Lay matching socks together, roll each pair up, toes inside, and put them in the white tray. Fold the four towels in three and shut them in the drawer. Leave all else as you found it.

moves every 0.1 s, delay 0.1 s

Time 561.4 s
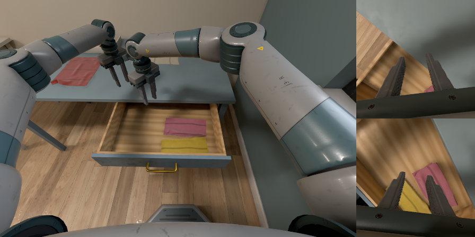C552 R466627377500600499566500575044e543544339 L424628412501600499567500575044e397555330 E500552

R481499504 L487498516
hold
hold
hold
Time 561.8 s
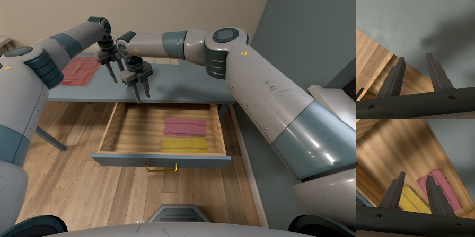C552 R459627378500600500570500572044e533546337 L420627417501600499570500571044e406555333 E500552

L501499498
hold
hold
hold
R502498499 L502499497
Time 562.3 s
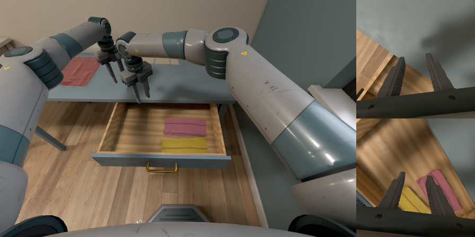C552 R459627379500600500570500572044e533546337 L420628417500600500570500572044e405555333 E500552

R503498499
hold
hold
hold
hold
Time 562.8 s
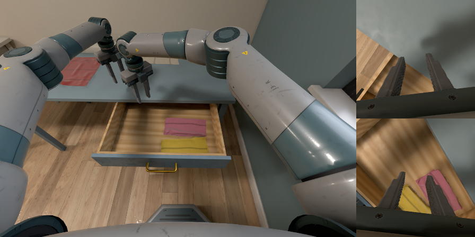C552 R459627379500600500570500572044e533545337 L420628417500600500570500572044e405555333 E500552

B501504499
B501511496
B502520493
B504528491
